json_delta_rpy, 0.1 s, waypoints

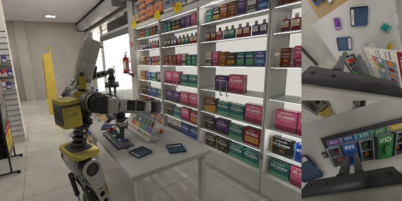R 266 -68 49, -1 -1 -100, 26 96 -1, 13. L 461 300 282, 0 0 -100, 57 -82 0, 32. Base. Camera -534 -1210 589, 68 71 -20, 71 -70 -5

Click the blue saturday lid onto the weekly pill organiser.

{"right": {"position": {"x": 0.0, "y": 0.0, "z": -4.0}, "rotation": {"roll": 0.2, "pitch": -0.1, "yaw": 0.3}, "grip": 0.07}, "left": {"position": {"x": -0.1, "y": -0.4, "z": -0.3}, "rotation": {"roll": 0.0, "pitch": 0.0, "yaw": -0.4}}, "base": {"forward": 0.1, "left": 0.0, "turn_left": 0.0}}
